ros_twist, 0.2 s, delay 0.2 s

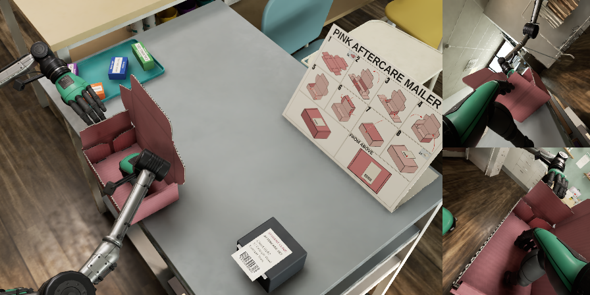R 580 -43 837, 1 0 -100, 2 100 0, 60, tips 15 9 125, 21 84 125, 4 85 125, -13 85 121, -27 88 110. L 573 172 907, 21 -52 -83, 8 86 -51, 96, tips 15 18 120, 21 -112 121, 4 -112 122, -12 -113 119, -28 -110 98. Base. Camera 324 -758 1895, 38 50 -78, 80 -60 0

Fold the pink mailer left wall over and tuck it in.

right_twist: {linear: {x: 0.000, y: 0.000, z: 0.000}, angular: {x: 0.00, y: 0.00, z: 0.00}}
right_gripper: {position: 0.062}
right_thumb: {thumb_x: 0.000, thumb_y: 0.000, thumb_z: 0.000}
right_index: {index_x: -0.001, index_y: 0.005, index_z: 0.004}
right_middle: {middle_x: -0.005, middle_y: -0.002, middle_z: 0.003}
right_ring: {ring_x: 0.000, ring_y: 0.000, ring_z: 0.000}
right_little: {little_x: 0.000, little_y: 0.000, little_z: 0.000}
left_twist: {linear: {x: 0.000, y: -0.002, z: -0.003}, angular: {x: 0.00, y: 0.00, z: 0.00}}
left_gripper: {position: 0.096}
left_thumb: {thumb_x: 0.000, thumb_y: 0.000, thumb_z: 0.000}
left_index: {index_x: 0.000, index_y: 0.000, index_z: 0.000}
left_middle: {middle_x: 0.000, middle_y: 0.000, middle_z: 0.000}
left_ring: {ring_x: 0.000, ring_y: 0.000, ring_z: 0.000}
left_little: {little_x: 0.000, little_y: 0.000, little_z: 0.000}
cmd_vel: {linear: {x: 0.000, y: 0.000}, angular: {z: 0.00}}
